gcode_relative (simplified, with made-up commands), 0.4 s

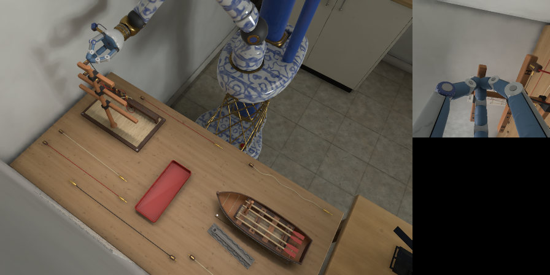R 556 -396 345, 100 0 0, 0 35 -94, 0, tips 0 -8 146, 6 2 144, -5 2 144. Base. Camera 964 316 1152, -42 -22 -88, -55 83 6

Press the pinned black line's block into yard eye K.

G91 G1 X-36.7 Y0.1 Z-0.7 A0.0 B0.0 C0.0 S14.4
M100 (thumb) 0.0 -6.7 2.9
M100 (index) 10.1 5.6 4.9
M100 (middle) -9.8 5.2 4.9
M100 (base) 0.4 0.0 0.1
